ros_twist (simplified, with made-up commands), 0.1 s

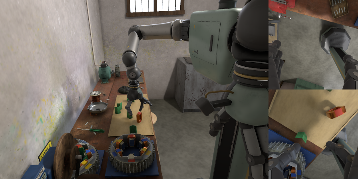R 397 -213 141, -2 -1 -100, -86 -51 2, 54, tips 0 -37 145, 23 99 132, 0 35 146, -23 102 129. L 303 451 400, 0 0 -100, 0 -100 0, 126, tips 0 76 145, 23 -74 147, 0 -74 147, -23 -74 147. Base. Camera 529 684 649, -13 -92 -38, -99 16 -4

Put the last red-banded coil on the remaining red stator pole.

right_twist: {linear: {x: -0.060, y: -0.157, z: -0.015}, angular: {x: -0.05, y: 0.05, z: 0.69}}
right_gripper: {position: 0.054}
right_thumb: {thumb_x: 0.000, thumb_y: 0.000, thumb_z: 0.000}
right_index: {index_x: 0.000, index_y: 0.000, index_z: 0.000}
right_middle: {middle_x: 0.000, middle_y: 0.000, middle_z: 0.000}
right_ring: {ring_x: 0.000, ring_y: 0.000, ring_z: 0.000}
left_twist: {linear: {x: 0.000, y: 0.000, z: 0.000}, angular: {x: 0.00, y: 0.00, z: 0.00}}
left_gripper: {position: 0.126}
left_thumb: {thumb_x: 0.000, thumb_y: 0.000, thumb_z: 0.000}
left_index: {index_x: 0.000, index_y: 0.000, index_z: 0.000}
left_middle: {middle_x: 0.000, middle_y: 0.000, middle_z: 0.000}
left_ring: {ring_x: 0.000, ring_y: 0.000, ring_z: 0.000}
cmd_vel: {linear: {x: 0.000, y: 0.000}, angular: {z: 0.00}}
